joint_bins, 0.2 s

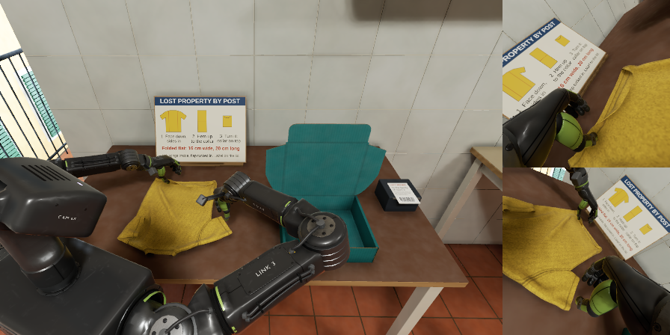R joints 110 42 -110 111 -92 44 -157, 475 -73 884, 0 0 -100, 66 75 0, 31, tips 16 24 124, 21 70 125, 4 69 125, -12 70 122, -27 72 109. L joints 90 54 -100 90 62 -33 37, 629 256 830, 24 -7 -97, -93 27 -25, 43, tips 15 -18 124, 21 -76 125, 4 -76 125, -13 -77 121, -28 -78 109. Torso joints 293. Base. Camera -100 -420 1572, 74 31 -60, 38 -92 -1

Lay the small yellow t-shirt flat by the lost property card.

128 128 128 128 128 128 128 82 128 128 128 128 128 128 128 128 128 128 128 128 128 128 128 128 121 129 123 127 127 131 114 128 128 128 128 128 128 128 128 128 128 128 128 128 128 128 128 128 128 128
